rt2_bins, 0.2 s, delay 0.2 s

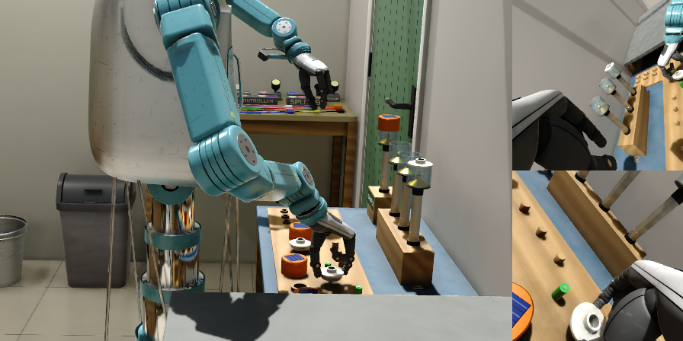R 340 -165 801, 0 0 -100, 95 30 0, 29, tips 15 15 124, 15 74 125, 6 44 72. L 343 293 1064, 17 -20 -97, -60 76 -26, 6, tips 15 -32 124, 16 -62 126, 6 -43 74. Base. Camera 134 -1652 1404, 3 97 -26, 100 -2 3

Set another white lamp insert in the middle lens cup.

0 138 140 155 128 128 132 217 128 128 128 128 128 128 128 128 127 128 128 128 128 128 128 240 128 128 128 128 128 128 128 128 128 128 128 128
